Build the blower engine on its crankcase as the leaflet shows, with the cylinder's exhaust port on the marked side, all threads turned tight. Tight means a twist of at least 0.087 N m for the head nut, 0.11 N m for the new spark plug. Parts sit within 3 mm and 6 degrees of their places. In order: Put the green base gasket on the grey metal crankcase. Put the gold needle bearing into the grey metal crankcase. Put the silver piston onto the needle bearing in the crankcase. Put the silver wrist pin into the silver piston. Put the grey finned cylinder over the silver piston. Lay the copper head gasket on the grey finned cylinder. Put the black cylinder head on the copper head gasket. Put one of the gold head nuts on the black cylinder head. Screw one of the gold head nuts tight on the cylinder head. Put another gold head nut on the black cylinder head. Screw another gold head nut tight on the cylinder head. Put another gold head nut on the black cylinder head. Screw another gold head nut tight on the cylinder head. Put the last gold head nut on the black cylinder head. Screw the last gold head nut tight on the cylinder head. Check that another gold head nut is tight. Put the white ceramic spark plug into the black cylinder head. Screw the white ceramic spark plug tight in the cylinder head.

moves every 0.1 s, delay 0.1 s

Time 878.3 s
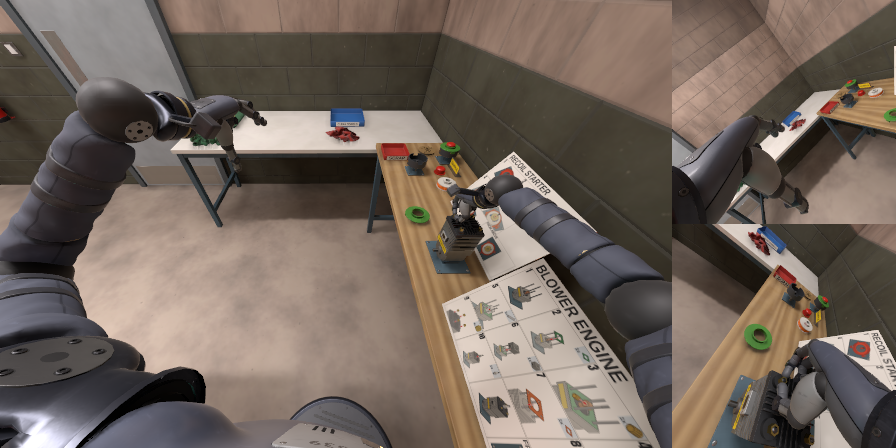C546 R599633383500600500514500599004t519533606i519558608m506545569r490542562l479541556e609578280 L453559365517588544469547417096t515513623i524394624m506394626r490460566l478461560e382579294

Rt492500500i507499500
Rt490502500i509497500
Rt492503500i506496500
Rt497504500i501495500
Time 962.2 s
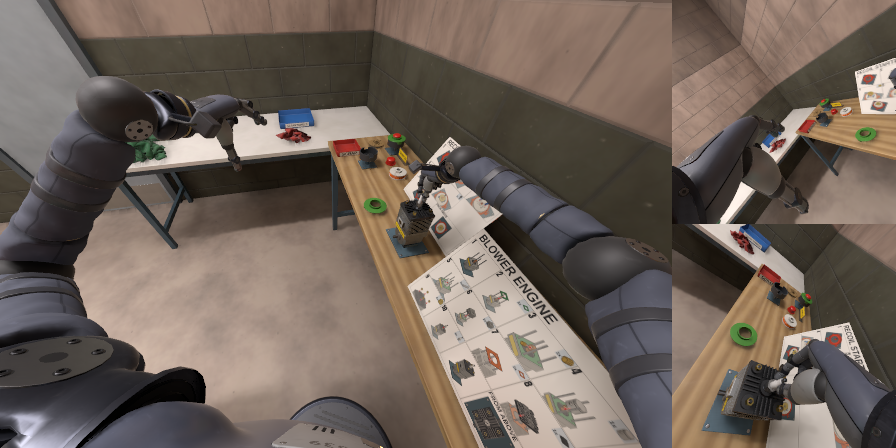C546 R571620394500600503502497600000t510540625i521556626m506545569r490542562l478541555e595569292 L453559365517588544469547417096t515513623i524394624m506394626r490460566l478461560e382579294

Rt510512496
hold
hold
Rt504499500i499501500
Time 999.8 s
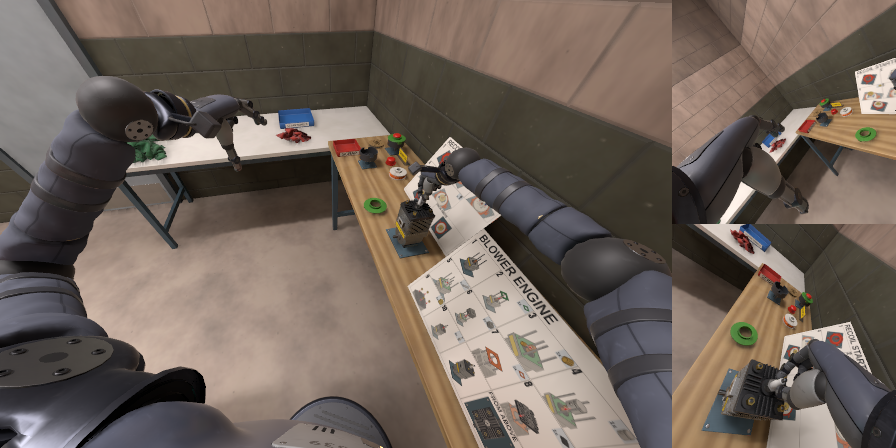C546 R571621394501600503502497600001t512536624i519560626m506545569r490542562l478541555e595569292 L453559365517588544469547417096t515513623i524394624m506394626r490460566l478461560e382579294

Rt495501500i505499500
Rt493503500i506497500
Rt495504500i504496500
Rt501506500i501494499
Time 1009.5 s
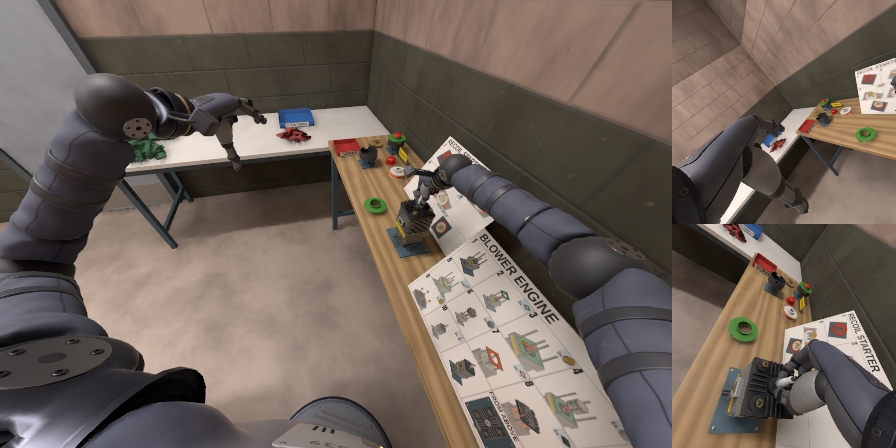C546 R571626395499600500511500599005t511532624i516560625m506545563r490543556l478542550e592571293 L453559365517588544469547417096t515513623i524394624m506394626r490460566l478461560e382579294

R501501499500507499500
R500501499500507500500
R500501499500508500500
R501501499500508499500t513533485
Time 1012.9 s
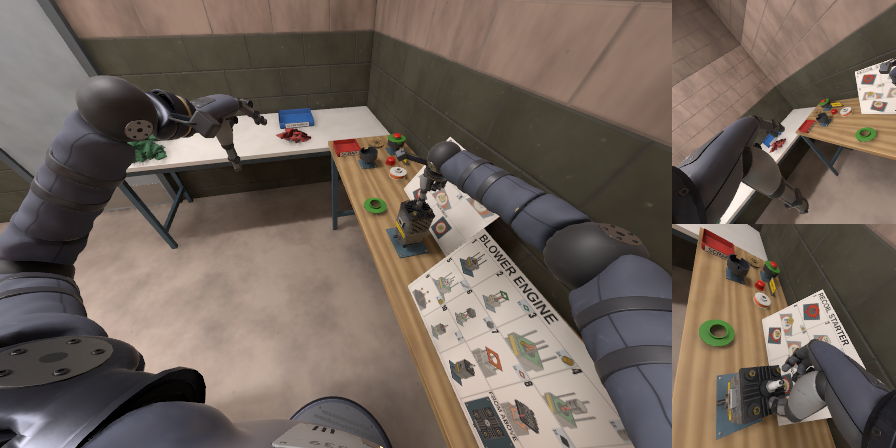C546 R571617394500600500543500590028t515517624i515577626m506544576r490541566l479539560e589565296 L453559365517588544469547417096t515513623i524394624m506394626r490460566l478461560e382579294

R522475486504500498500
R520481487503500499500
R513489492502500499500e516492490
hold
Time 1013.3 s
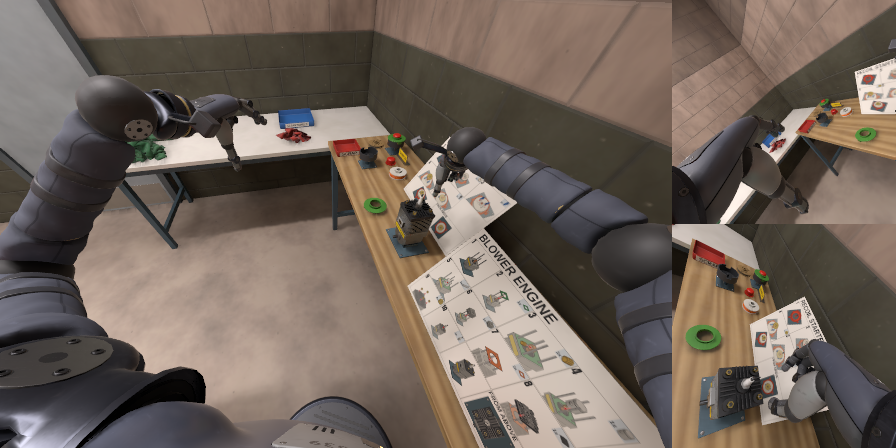C546 R579606390502600506543494590029t515517624i515577626m506544575r490541566l479539560e600561290 L453559365517588544469547417096t515513623i524394624m506394626r490460566l478461560e382579294

R500499500500500500500
hold
R500500500
hold
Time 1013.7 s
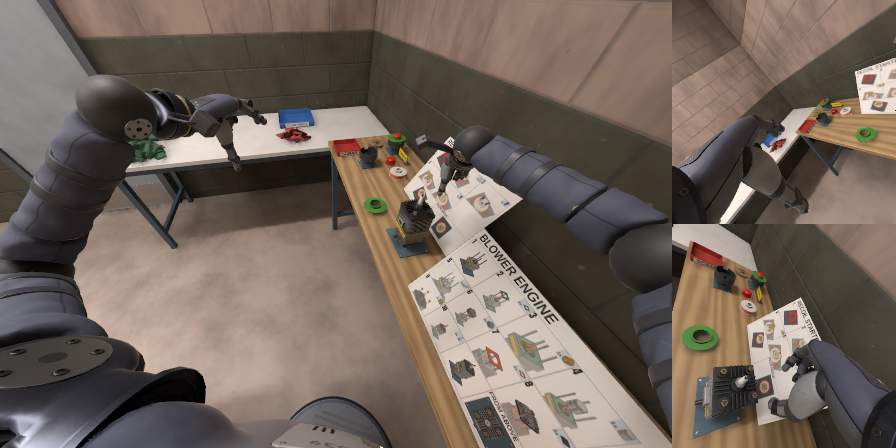C546 R581605389503600507543493590029t515517624i515577626m506544575r490541566l479539560e602559289 L453559365517588544469547417096t515513623i524394624m506394626r490460566l478461560e382579294

hold
hold
hold
hold
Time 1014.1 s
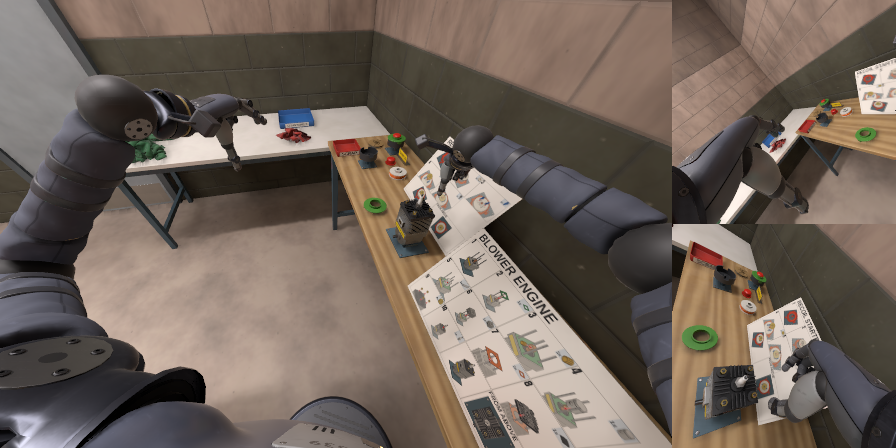C546 R580605389503600507543493590029t515517624i515577626m506544575r490541566l479539560e601559289 L453559365517588544469547417096t515513623i524394624m506394626r490460566l478461560e382579294

R503493491502499499500t500496500i500504500
R507486482504498499500t500488500i500512500
R512478472505498498500t500483500i500517500
R515472464506498498500
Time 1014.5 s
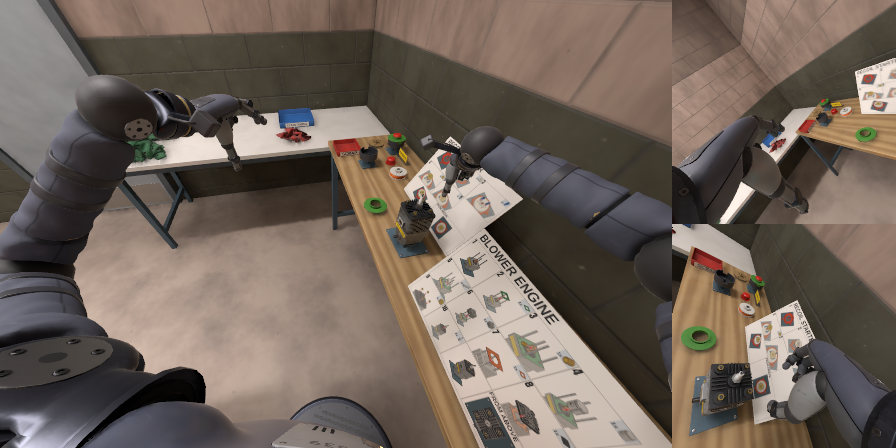C546 R582601384504599510541489590039t515510625i515584626m506544575r490541566l479539560e607559286 L453559365517588544469547417096t515513623i524394624m506394626r490460566l478461560e382579294

R517467459508497497500
R517466457508496497500
R517465456508496497500e532487456
R517464455508497497500
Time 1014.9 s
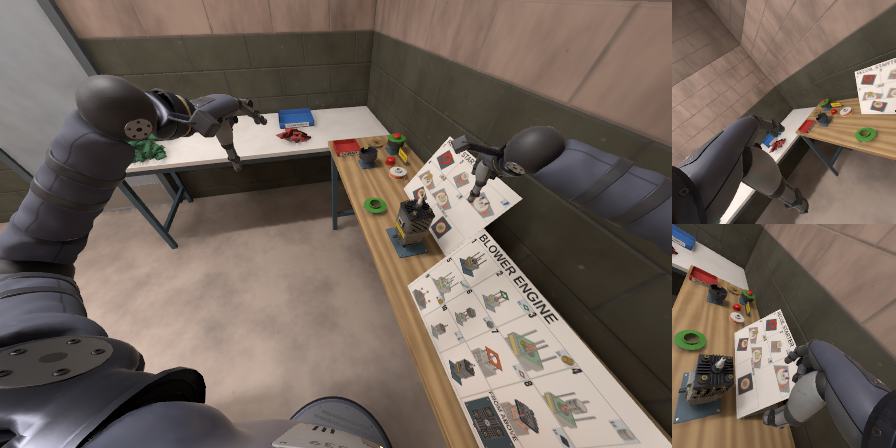C546 R590586367508597523536476590055t515499624i515594626m506544575r490541566l479539560e622555270 L453559365517588544469547417096t515513623i524394624m506394626r490460566l478461560e382579294

R518465455508497497500
R518465455508496497500
R518465456508496497500
R518466456508497496500
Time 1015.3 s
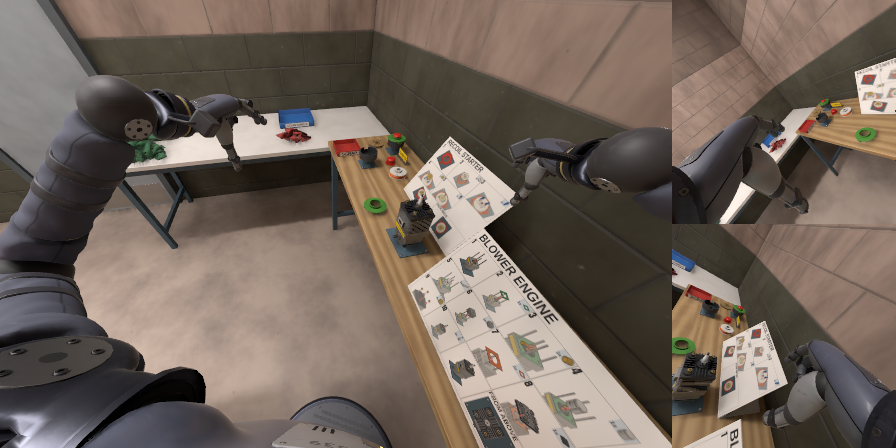C546 R598571348511593536530462588055t515499624i515594626m506544575r490541566l479539560e634551249 L453559365517588544469547417096t515513623i524394624m506394626r490460566l478461560e382579294

R516468460507497497500
R513472465506497498500
R510479474504498498500
R507486483503498498500
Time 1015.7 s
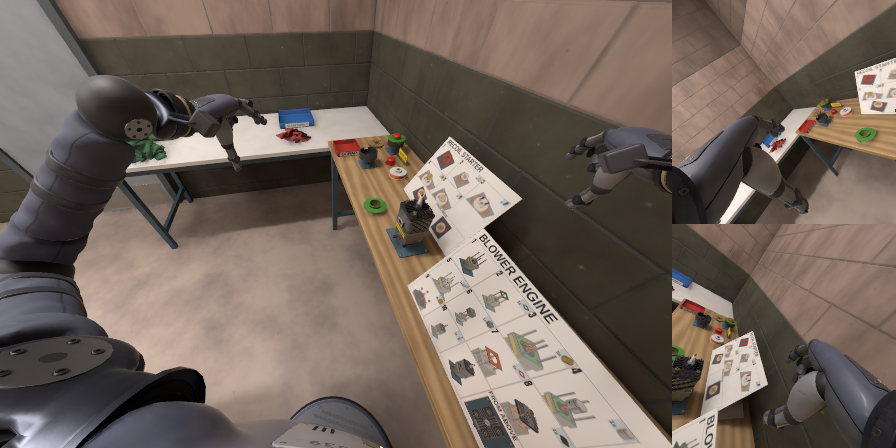C546 R604557331513588546525452584055t515499624i515594626m506544575r490541566l479539560e639551228 L453559365517588544469547417096t515513623i524394624m506394626r490460566l478461560e382579294

R504493492
hold
hold
hold
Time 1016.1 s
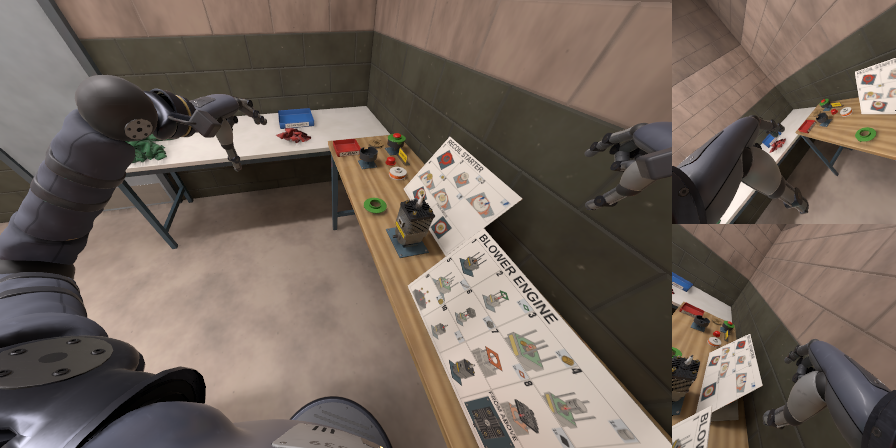C546 R606555328514587548523450584055t515499624i515594626m506544575r490541566l479539560e639551222 L453559365517588544469547417096t515513623i524394624m506394626r490460566l478461560e382579294

hold
R500500499
hold
hold
hold
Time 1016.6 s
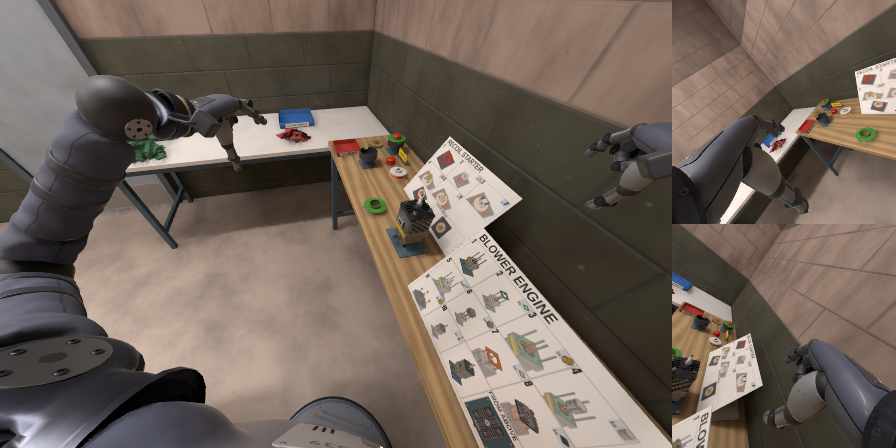C546 R606555328513587548523450584055t515499624i515594626m506544575r490541566l479539560e639551222 L453559365517588544469547417096t515513623i524394624m506394626r490460566l478461560e382579294

hold
hold
hold
hold
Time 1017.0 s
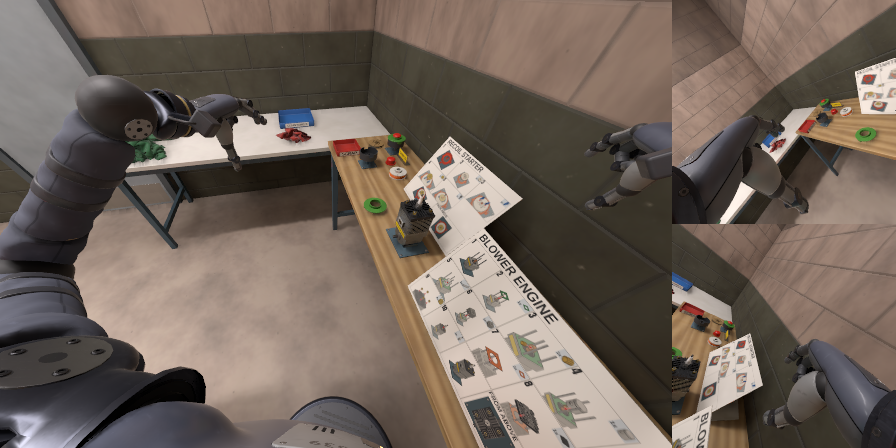C546 R606555328513587548523450584055t515499624i515594626m506544575r490541566l479539560e639551222 L453559365517588544469547417096t515513623i524394624m506394626r490460566l478461560e382579294

hold
hold
hold
hold
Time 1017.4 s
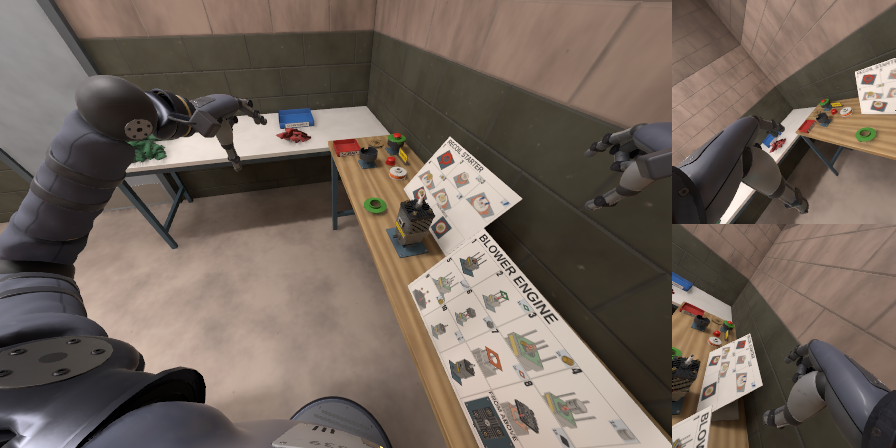C546 R606555328513587548523450584055t515499624i515594626m506544575r490541566l479539560e639551222 L453559365517588544469547417096t515513623i524394624m506394626r490460566l478461560e382579294

done
